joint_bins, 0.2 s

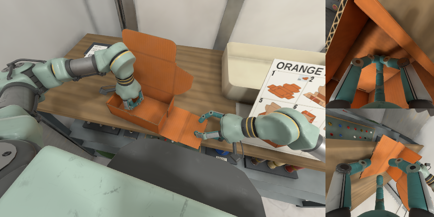R joints 50 48 -67 131 -126 65 153, 367 -40 874, 8 71 -70, 8 69 72, 47, tips 0 -31 146, 27 16 147, -28 16 147. L joints 61 55 -67 123 -147 121 86, 400 264 855, 1 1 -100, 45 89 1, 0, tips 0 7 144, 6 -3 144, -6 -3 144. Torso joints 340. Base. Head 19 55. Camera 91 23 1364, 54 18 -82, 32 -95 0

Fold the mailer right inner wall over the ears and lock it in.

129 125 128 128 125 130 130 86 128 128 128 128 128 128 128 128 128 128 128 128 128 128 128 128 0 128 128 128 128 128 128 128 128 128 128 128 128 128 128 128
